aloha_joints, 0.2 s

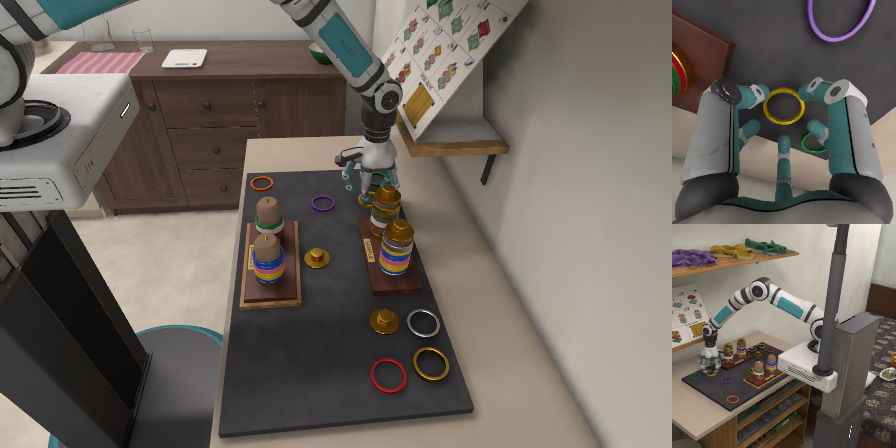R joints -18 62 76 0 42 -46, 660 192 874, 0 0 -100, 44 90 0, 66, tips 0 -41 147, 39 -13 147, 24 33 147, -24 33 147, -39 -13 147. Torso joints 807. Base. Camera 473 -573 1464, 10 73 -67, 99 -11 3
[-0.310, 1.087, 1.330, -0.004, 0.724, -0.805, 0.42, 0.000, -0.041, 0.147, 0.039, -0.013, 0.147, 0.024, 0.033, 0.147, -0.024, 0.033, 0.147, -0.039, -0.013, 0.147, 0.807, 0.000, 0.000, 0.000]

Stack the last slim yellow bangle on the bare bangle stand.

[-0.310, 1.117, 1.313, -0.004, 0.709, -0.805, 0.36, 0.000, -0.037, 0.146, 0.035, -0.012, 0.146, 0.022, 0.029, 0.146, -0.021, 0.029, 0.146, -0.035, -0.012, 0.146, 0.807, 0.000, 0.000, 0.000]
